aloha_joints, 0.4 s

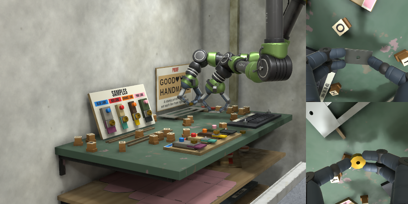R joints -16 15 79 27 -68 131, 572 -43 81, -3 -5 -100, -50 -87 5, 17, tips 0 -17 128, 12 17 130, -12 16 130. L joints -38 -11 107 -34 -75 -119, 389 49 77, -1 -2 -100, 94 34 -1, 36, tips 0 27 129, 12 -26 131, -12 -26 131. Torso joints 816. Base. Camera -493 1823 435, 56 -81 -16, -82 -57 -1
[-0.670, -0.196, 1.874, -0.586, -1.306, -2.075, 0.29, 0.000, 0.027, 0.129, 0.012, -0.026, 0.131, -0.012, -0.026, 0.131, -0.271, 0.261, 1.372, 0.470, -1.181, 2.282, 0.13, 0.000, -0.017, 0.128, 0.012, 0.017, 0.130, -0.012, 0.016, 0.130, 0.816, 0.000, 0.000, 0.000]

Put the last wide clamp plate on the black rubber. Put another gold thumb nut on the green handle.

[-0.627, -0.328, 1.985, -0.697, -1.784, -1.439, 0.17, 0.000, 0.021, 0.127, 0.012, -0.022, 0.129, -0.012, -0.021, 0.129, -0.271, 0.262, 1.370, 0.470, -1.181, 2.282, 0.01, 0.000, -0.013, 0.127, 0.012, 0.012, 0.129, -0.012, 0.012, 0.128, 0.816, 0.000, 0.000, 0.000]
